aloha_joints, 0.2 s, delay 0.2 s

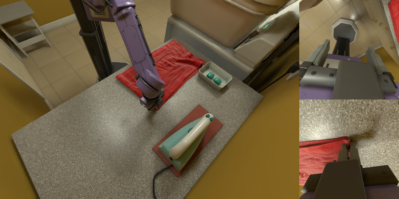R joints 140 43 -45 64 37 -75 -5, 384 -701 19, 11 12 -99, -64 -75 -16, 8. L joints 140 13 85 87 96 122 -147, 357 -27 310, 0 0 -100, 0 -100 0, 94. Torso joints 721. Camera 351 -990 586, 2 49 -87, 100 5 5
[2.443, 0.231, 1.481, 1.525, 1.678, 2.135, -2.558, 1.00, 2.439, 0.750, -0.787, 1.113, 0.647, -1.315, -0.080, 0.09, 0.721]

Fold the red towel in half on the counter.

[2.443, 0.224, 1.479, 1.516, 1.678, 2.137, -2.561, 1.00, 2.424, 0.761, -0.776, 1.095, 0.649, -1.328, -0.072, 0.05, 0.721]
